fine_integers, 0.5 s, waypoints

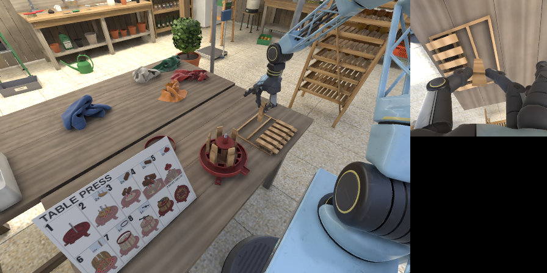R 516 -460 171, 3 1 -100, 92 -39 2, 25, tips 0 -25 176, 30 120 160, 0 24 178, -30 121 160. Camera 219 372 744, 46 -55 -70, -76 -65 2
51600,-46017,17127,26129,17379,450,2521,0,-2459,17583,3034,12049,16018,0,2391,17804,-3034,12122,15991

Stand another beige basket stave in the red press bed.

45782,-32286,19881,14250,27984,58,2220,0,-2344,17594,3034,12068,15984,0,2274,17778,-3034,12030,16003
